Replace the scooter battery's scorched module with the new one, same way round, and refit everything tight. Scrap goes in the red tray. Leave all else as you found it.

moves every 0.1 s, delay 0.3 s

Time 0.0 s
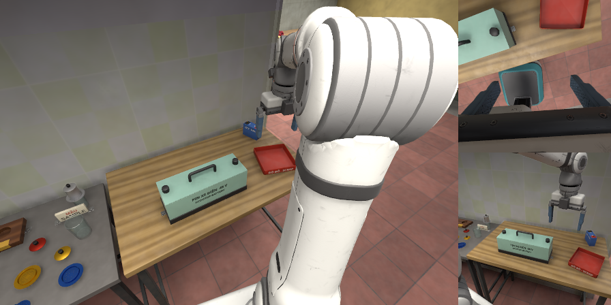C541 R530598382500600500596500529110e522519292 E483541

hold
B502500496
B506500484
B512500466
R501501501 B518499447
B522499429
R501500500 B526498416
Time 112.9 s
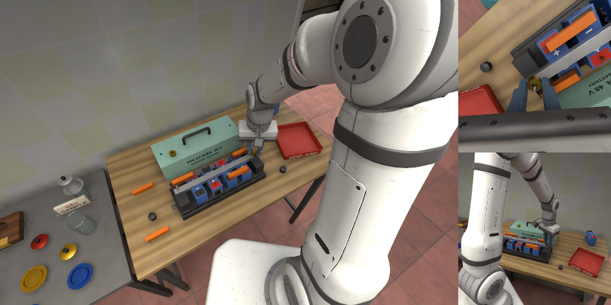C552 R515641355500600500400500502021e529518290 E508553

R500500500500524500500
R500500500500544500500
R500500500500553500500
R500500500500555500500
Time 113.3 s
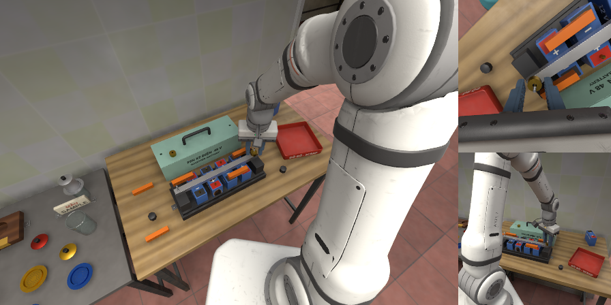C552 R515641355500600500400500509029e529518290 E508553

R500499500500556500500
R500499500500556500500
R500500500500555500500
R500500500500555500500
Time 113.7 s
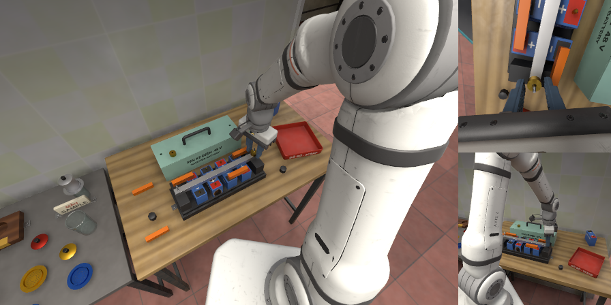C552 R515641355500600500436500576029e529518290 E508553

R500500500500555500500
R500500500500556500500
R500500500500556500500
R500500500501555500500
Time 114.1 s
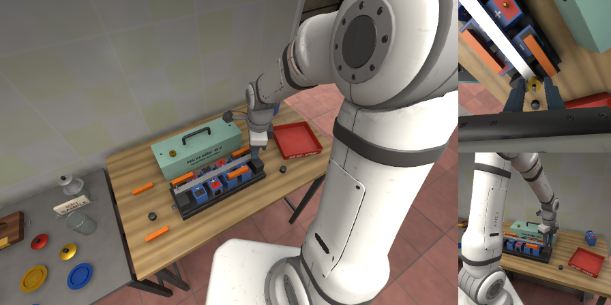C552 R515641355500600499513501599029e529518290 E508553

R500500500501555500500
R500500500500555501500
R500500500500555501500
R500500500500556500500
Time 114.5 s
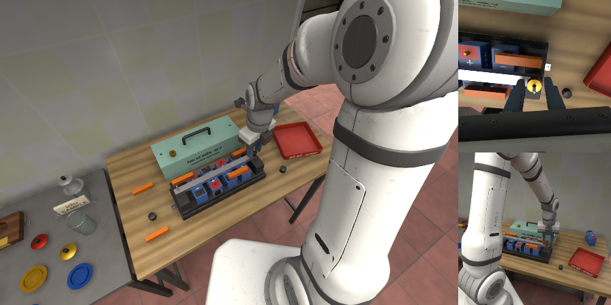C552 R515641355500600500581500558029e529518290 E508553

R500500500500556500500
R500500500500555501500
R500500500500555501500
R500500500500555500500
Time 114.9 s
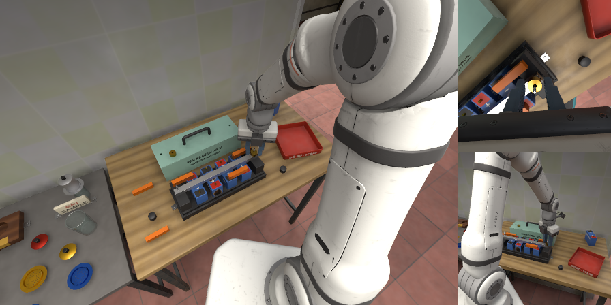C552 R514641355500600500598500479029e529518290 E508553

R500500500500555500500
R500500500500556500500
R500499500500556500500
R500500500500555500500
